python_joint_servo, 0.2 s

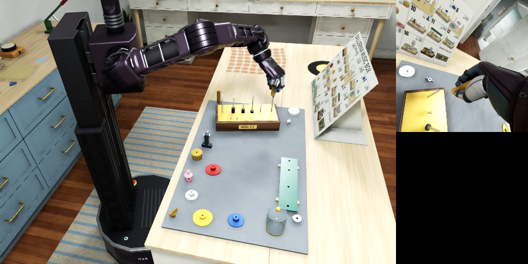R joints 119 18 -129 82 85 -76 105, 615 -143 1068, 0 0 -100, 70 -72 0, 7, tips 13 30 104, 20 47 105, 5 52 105, -9 36 47, -18 36 43. Torso joints 683. Base. Camera 302 -1131 1704, 2 77 -64, 100 -6 -5
arm.servo_j([2.084, 0.322, -2.249, 1.428, 1.482, -1.319, 1.837])
arm.gripper.move(0.007)
arm.move_thumb(0.013, 0.030, 0.104)
arm.move_index(0.020, 0.047, 0.105)
arm.move_middle(0.005, 0.052, 0.105)
arm.move_ring(-0.009, 0.036, 0.047)
arm.move_little(-0.018, 0.036, 0.043)
torso.move(0.683)
base.move(0.000, 0.000, 0.000)

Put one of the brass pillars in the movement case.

arm.servo_j([2.054, 0.234, -2.235, 1.327, 1.515, -1.326, 1.823])
arm.gripper.move(0.000)
arm.move_thumb(0.014, 0.043, 0.099)
arm.move_index(0.019, 0.043, 0.103)
arm.move_middle(0.005, 0.042, 0.100)
